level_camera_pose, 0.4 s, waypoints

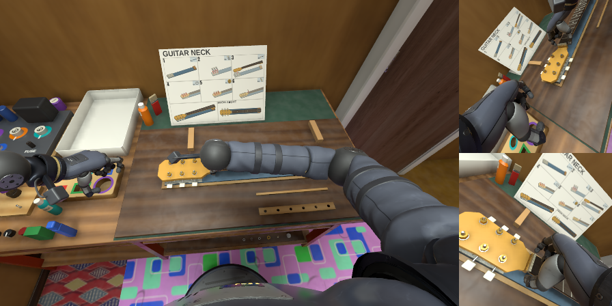R -57 564 365, -1 100 0, -8 0 100, 36, tips 15 12 124, 16 82 126, 6 43 74, -10 40 63, -21 39 58. L -339 497 263, 0 100 0, -51 0 -86, 37, tips 15 -11 112, 15 -82 113, 7 -43 74, -10 -40 66, -22 -39 59. Base. Head -9 54. Camera 1492, 0 81 59, 100 0 0
R486641341499600500492500600036t500500500i500500500m500500500r500500500l500500500 L415624316500600500449500414037t500500500i500500500m500500500r500500500l500500500 B500500500 E500500

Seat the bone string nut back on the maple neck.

R486639341499600500492500600036r500500503l500500501 L415624316500600500449500414036i500501499m500500499l500499500
